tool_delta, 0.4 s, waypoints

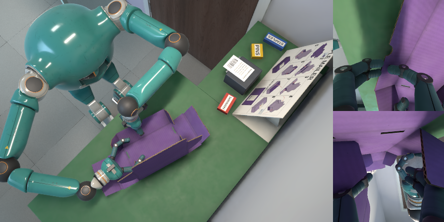R -173 1085 209, 71 16 69, -68 -12 73, 72, tips 0 -44 145, 12 45 147, -12 44 146. L -182 1128 312, -5 100 -5, 69 0 -73, 9, tips 0 7 128, 12 -17 129, -12 -22 131. Base. Camera 1159, -4 95 32, 100 4 0

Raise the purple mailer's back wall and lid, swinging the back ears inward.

R508500502500498498499t500500500i500498500m500500500 L499502500500500500499t500500500i500501500m500502499 B500500500
